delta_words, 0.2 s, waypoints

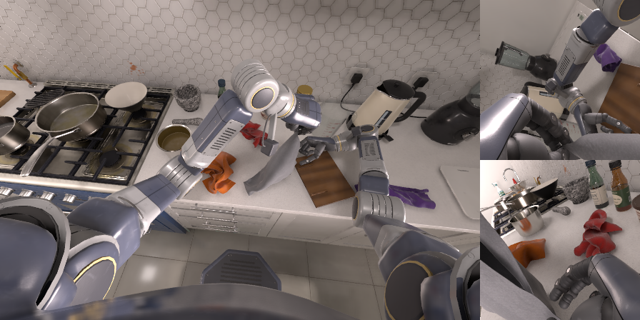R 225 582 373, -66 50 -56, -65 0 76, 18, tips 15 32 123, 23 65 125, 6 64 125, -10 40 65, -21 39 59. L 159 379 344, 11 90 42, -99 9 6, 0, tips 14 -45 122, 23 -53 125, 6 -54 124, -10 -43 56, -22 -42 51. Base. Head 6 57. Camera 1095, 0 84 54, 100 0 0

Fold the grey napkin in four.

R left 7 down 6 near 8 ccw 1 tipleft 1 close 2t500503500i500498499m500498499r500500499l501500499 L right 0 tipnear 1 open 1t503485493i499508496m499507496r500500500l500500500 B500500500
